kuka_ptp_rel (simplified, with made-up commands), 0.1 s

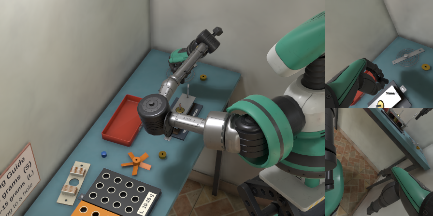R joints -41 43 3 136 43 -45 -24, 262 -200 693, 0 0 -100, 70 71 0, 96, tips 15 -12 123, 21 106 124, 4 106 125, -12 107 122, -28 104 102. L joints 85 33 -74 107 44 -100 84, 544 85 940, -1 0 -100, -94 -35 1, 9, tips 16 -33 124, 24 -56 125, 6 -56 125, -10 -41 56, -22 -41 51. Torso joints 216. Base. Camera -554 938 2123, 59 -41 -70, -57 -82 0

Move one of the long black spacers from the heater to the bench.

R: PTP_REL {A1 0.03, A2 -0.01, A3 -0.04, A4 -0.05, A5 -0.01, A6 0.02, A7 -0.01}
L: PTP_REL {A1 -1.06, A2 -0.92, A3 -1.07, A4 -3.34, A5 -1.42, A6 2.90, A7 -0.72}
L: GRIP(0.0)
L: SET_ring({ring_x -0.1, ring_y -1.4, ring_z -0.5})
